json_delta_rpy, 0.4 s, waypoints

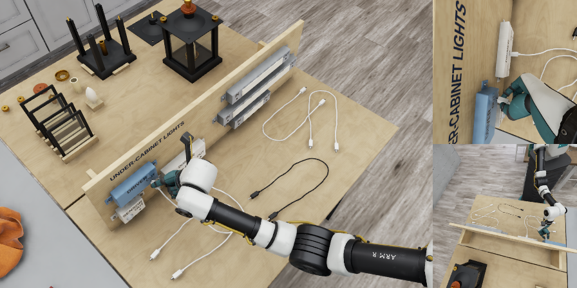R 685 -367 153, 87 17 -46, -30 -55 -78, 0, tips 12 38 122, 15 59 126, 7 45 63, -10 42 56, -22 41 51. Base. Camera 401 68 1058, 14 -55 -82, -97 -24 0

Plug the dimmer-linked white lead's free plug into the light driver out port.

{"arm": {"position": {"x": 3.8, "y": -4.6, "z": 3.8}, "rotation": {"roll": -0.3, "pitch": -1.0, "yaw": 0.1}, "thumb": {"thumb_x": 6.7, "thumb_y": 24.9, "thumb_z": -11.3}, "index": {"index_x": 6.8, "index_y": -31.9, "index_z": -15.5}, "middle": {"middle_x": -0.1, "middle_y": 0.0, "middle_z": -0.1}, "ring": {"ring_x": -0.5, "ring_y": -0.5, "ring_z": 0.5}, "little": {"little_x": 0.6, "little_y": -0.8, "little_z": 0.2}}, "base": {"forward": 0.1, "left": 0.0, "turn_left": 0.0}}
